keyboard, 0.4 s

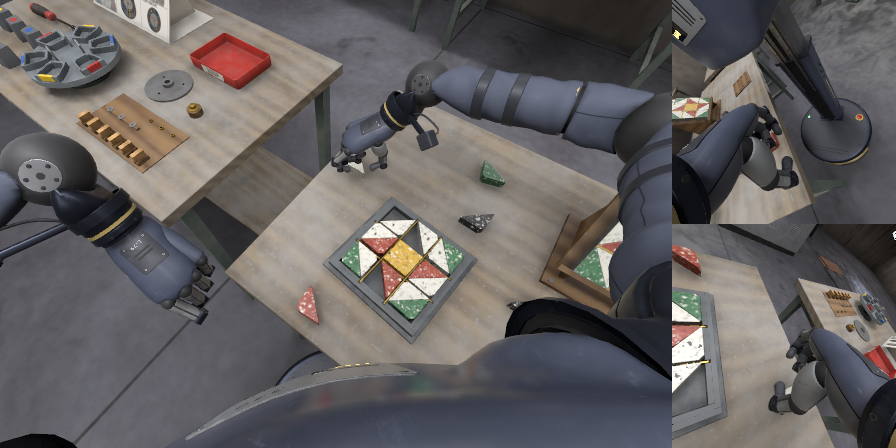R 51 539 426, 0 100 -2, -99 0 -11, 24, tips 17 19 107, 16 74 108, 6 44 74, -9 40 66, -21 39 59. L -215 445 122, 0 100 0, -79 0 62, 22, tips 16 -21 106, 17 -73 107, 6 -44 74, -10 -40 66, -21 -39 59. Base. Camera 612, 0 88 48, 100 0 0

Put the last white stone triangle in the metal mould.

R> a4 f31 w58 i1 q1 x1 L> x1
